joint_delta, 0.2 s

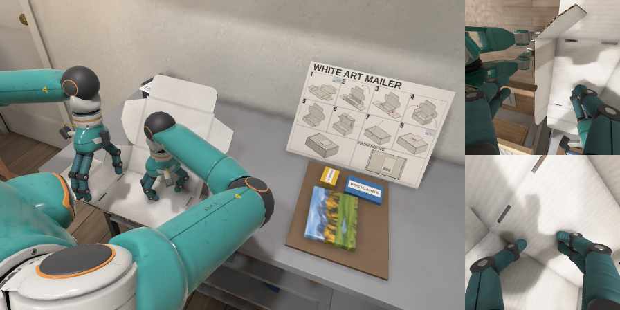R joints 68 30 -64 88 -114 87 113, 455 -35 819, 3 5 -100, -71 70 2, 48, tips 0 -34 144, 12 30 146, -12 32 146. L joints 71 42 -55 112 -88 96 83, 337 58 934, -22 -14 -97, 98 0 -22, 104, tips 0 62 146, 12 -60 147, -12 -60 147. Torso joints 484. Base. Camera -47 -401 1503, 71 24 -67, 37 -93 5

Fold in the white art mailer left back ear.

R490500499493504490491501t500501501i500503501m500499500 L477484475485460477486501t500500500i500500500m500500500 T499 B500500500
